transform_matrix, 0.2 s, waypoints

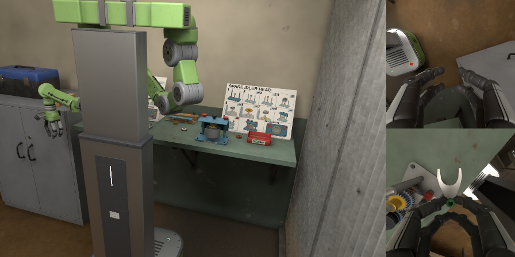R 309 108 93, -5 7 -100, -80 -60 0, 8, tips 18 -12 146, 18 12 146, -18 5 145, -18 -5 145. L 146 572 -12, 0 0 -100, 34 94 0, 24, tips 19 20 146, 18 -20 147, -18 -20 147, -18 19 147. Base. Camera -989 -559 626, 89 25 -37, 28 -96 4
right matrix: 0.601 -0.797 -0.054 0.309 -0.794 -0.603 0.071 0.108 -0.089 0.000 -0.996 0.093; gripper: 0.008; thumb: 0.018 -0.012 0.146; index: 0.018 0.012 0.146; middle: -0.018 0.005 0.145; ring: -0.018 -0.005 0.145
left matrix: -0.939 0.345 0.001 0.146 0.345 0.939 0.000 0.572 -0.001 0.001 -1.000 -0.012; gripper: 0.024; thumb: 0.019 0.020 0.146; index: 0.018 -0.020 0.147; middle: -0.018 -0.020 0.147; ring: -0.018 0.019 0.147
base: 0.000 0.000 0.000

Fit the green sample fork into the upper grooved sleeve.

right matrix: 0.713 -0.699 -0.044 0.290 -0.698 -0.715 0.048 0.153 -0.065 -0.004 -0.998 0.108; gripper: 0.000; thumb: 0.018 0.011 0.134; index: 0.018 -0.021 0.126; middle: -0.018 -0.026 0.124; ring: -0.018 0.026 0.124
left matrix: -0.939 0.344 0.002 0.146 0.344 0.939 0.001 0.572 -0.001 0.001 -1.000 -0.012; gripper: 0.023; thumb: 0.018 0.020 0.147; index: 0.018 -0.020 0.146; ring: -0.018 0.020 0.147
